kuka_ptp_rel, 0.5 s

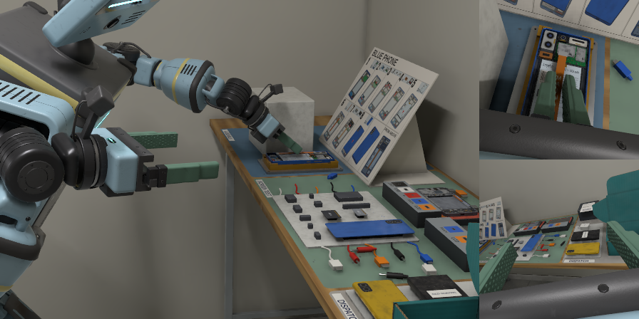R joints 15 48 67 138 -73 63 -5, 373 -396 297, 85 53 -7, 52 -85 -8, 110. L joints 114 90 -95 110 -133 41 54, 553 546 49, 74 17 -65, 22 -97 0, 10. Torso joints 339. Base. Camera 471 -1390 585, -3 96 -28, 100 3 1

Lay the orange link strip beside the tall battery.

L: PTP_REL {A1 -0.57, A2 -0.44, A3 -0.33, A4 -0.31, A5 -1.02, A6 -0.39, A7 0.86}
L: GRIP(7.6)
